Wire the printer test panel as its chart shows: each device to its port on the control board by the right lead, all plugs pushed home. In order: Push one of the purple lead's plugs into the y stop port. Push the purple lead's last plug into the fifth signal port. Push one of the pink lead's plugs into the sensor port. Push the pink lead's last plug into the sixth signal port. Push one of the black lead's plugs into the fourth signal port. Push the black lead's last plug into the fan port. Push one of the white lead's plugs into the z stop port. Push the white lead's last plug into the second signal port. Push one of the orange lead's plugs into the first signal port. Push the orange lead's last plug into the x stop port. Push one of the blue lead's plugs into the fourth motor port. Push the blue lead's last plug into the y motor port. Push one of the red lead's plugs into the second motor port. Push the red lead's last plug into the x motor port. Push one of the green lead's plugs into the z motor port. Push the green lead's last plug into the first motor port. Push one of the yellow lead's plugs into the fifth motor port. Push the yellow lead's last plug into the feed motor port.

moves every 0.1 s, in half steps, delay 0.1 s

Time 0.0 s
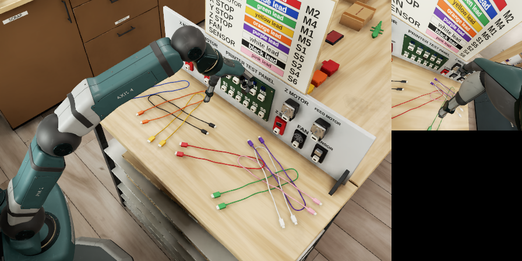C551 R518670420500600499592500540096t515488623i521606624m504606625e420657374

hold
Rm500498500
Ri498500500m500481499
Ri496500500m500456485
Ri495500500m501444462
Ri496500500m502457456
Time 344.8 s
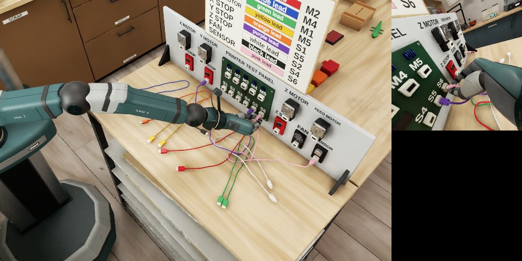C551 R549732448563544564569507428000t514537624i517558626m507545563e411684428

R501500512t507527488i504471486
R499502513i505470486
R499502513m500500499
R499502515502500502500t504526488i506469485
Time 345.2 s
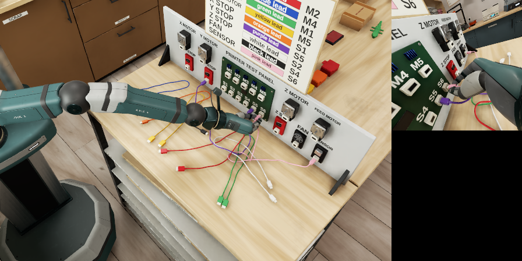C551 R549732449563544564569507428000t514538624i516558626m507545563e411683428

R499502516
R502502518
R502502520502498502500
R502502520503500503500
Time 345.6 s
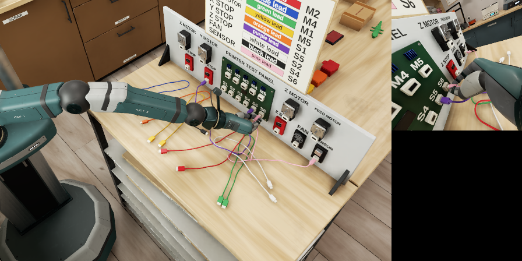C551 R548732449563543565569508428000t514539623i516559626m507545562e411683428

R505502521
R505502521502498502500
R503502522502498502500
R503502524
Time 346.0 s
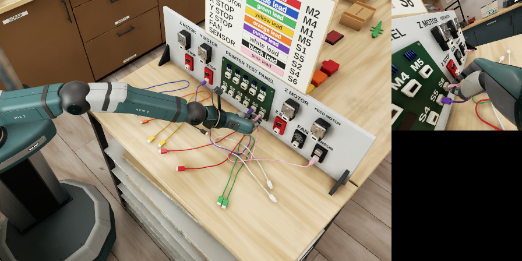C551 R549732449563543565568510428000t512539623i516559627m507545562e411684428

hold
hold
R501504514498498498500t506522491i506469486
R498506509495498497500t506517494i505474489
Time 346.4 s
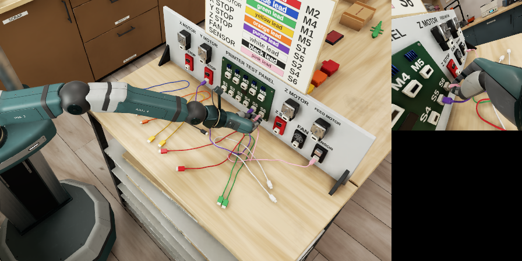C551 R549732450562543565568511428000t512540623i516560627m507545562e411684428

R497506503495498497500t505514495i504477491
R496506501495498497500t505513496i504479492
R498504502t503512496i503481493
Rt503511496i503483494
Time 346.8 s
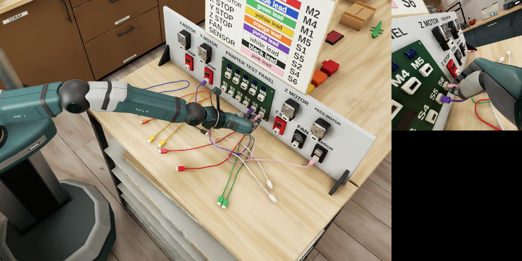C551 R548732449563544565569507428000t514538624i516559627m507545562e411682428

R500502502500500500500t502511497
Ri502485495
Rt502510497
hold
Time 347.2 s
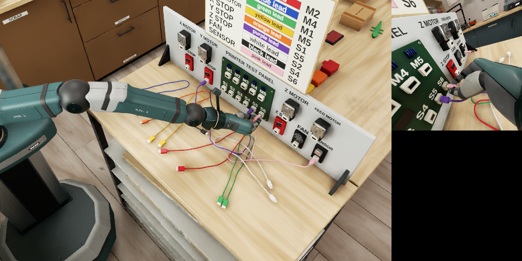C551 R548732449563544564569507428000t514537624i517558626m507545562e411683428

Ri502486496
Ri502487496
R498500502i502486495
R496500501500500498500t503513496i503484494
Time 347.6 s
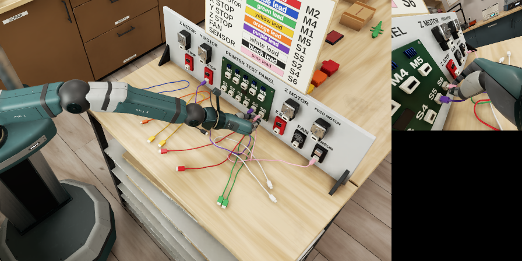C551 R548733449563544564569507428000t514536624i516558627m507545562e411683428

R495500495497500497500
hold
R501500496
hold
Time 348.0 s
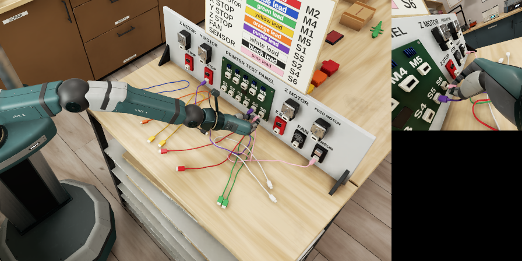C551 R547733448563543564569505428000t514536624i516557626m507545562e410681428

R504500499
R502500502
R502500502
hold
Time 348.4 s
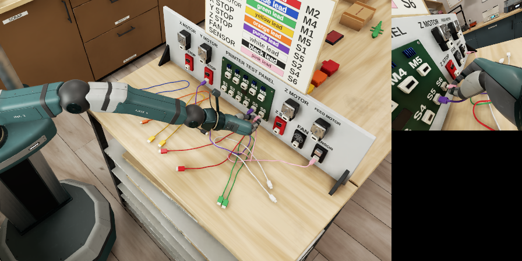C551 R548733448563543564569505428000t514536624i516557626m507545562e411683428

R500498502500500500500
hold
hold
hold
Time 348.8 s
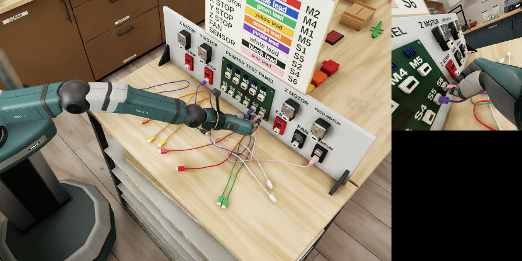C551 R548733449563543564569505428000t514536624i516557626m507545562e411683428

R502500500505502503500t502515495i502483494
R502500498508504508500t503516495
R502502498508504508500
R502500500505502505500i503482493
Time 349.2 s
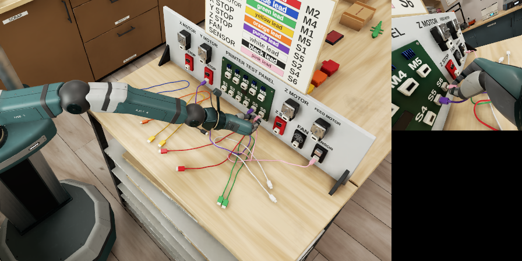C551 R548733448563543564568509427000t513536624i516557626m507545562e411683428

R502500502505502503500
hold
R503500503502500502500
R503498505502500502500
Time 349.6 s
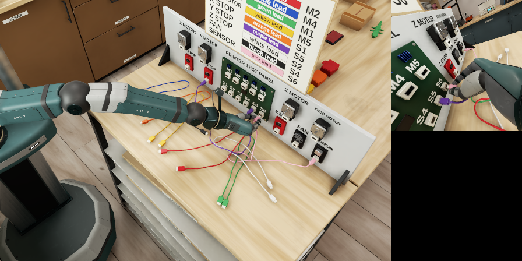C551 R549733448563543565567514427000t513536624i516557626m507545562e411684428

R504498507502500502500
R504498509503500503500
R504500509
R506500509502500502500
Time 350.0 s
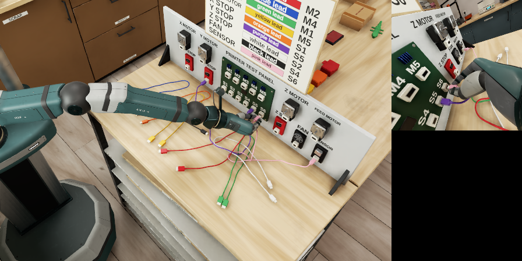C551 R549732449562543565566516426000t513536624i516557626m507545562e411685428

R506500511502500502500
R505502511502500502500
R505502513
Rt504516495
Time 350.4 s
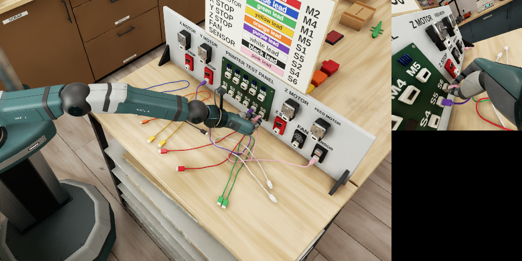C551 R549732449562543565565518426000t512536624i516557626m507545562e411686428

hold
R501502504
hold
hold
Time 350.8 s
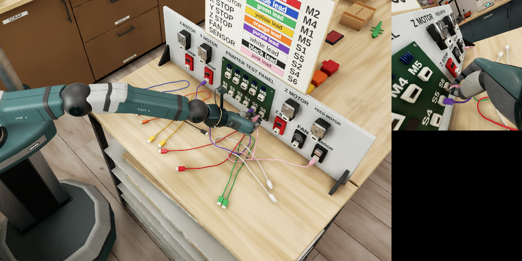C551 R549732450562543566565518426000t513535625i516556626m507545562e411686428

R500500502500500498500
R498500498497498497500t504516495i503484494
R495500495t504515495
R492500492497500497500
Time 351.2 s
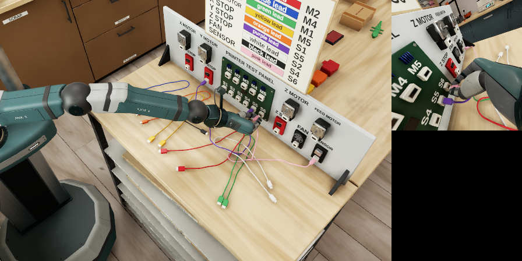C551 R549732450562543566566517427000t513535625i516556626m507545562e411685428

R492498492498500498500i502485494
R494498493
R497500497
R498500498
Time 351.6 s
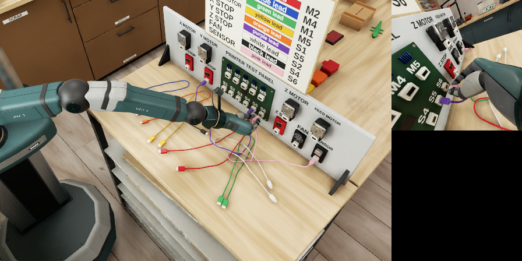C551 R548732448563543565566515426000t514535625i516556626m507545562e411682428

hold
hold
hold
R490498492496500493500t502513496i502487496
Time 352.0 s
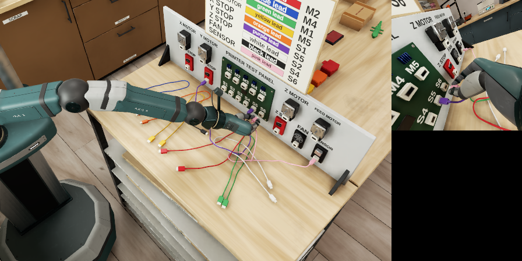C551 R548732448563543565566515426000t514535625i516556626m507545562e410681428

R480496482493498485500
R465494471490498484500t502512496i502488496
R452494465488500484500t502512497
R436498459489500494500t502511497
